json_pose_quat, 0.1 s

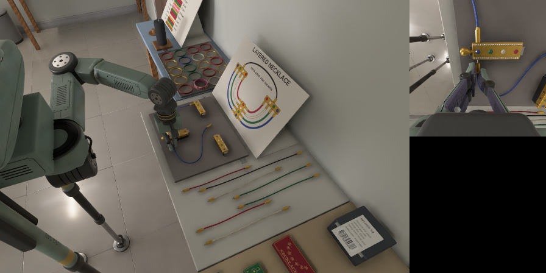R 523 108 848, 0 -3 -100, 100 3 0, 7. Base. Camera 441 -496 1593, 21 61 -77, 94 -35 -2
{"arm": {"position": [0.523, 0.108, 0.848], "rotation": [0.009, 0.698, 0.716, -0.012], "gripper": 0.007}, "base": [0.000, 0.000, 0.000]}

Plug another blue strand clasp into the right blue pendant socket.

{"arm": {"position": [0.523, 0.115, 0.848], "rotation": [0.008, 0.697, 0.717, -0.011], "gripper": 0.000}}
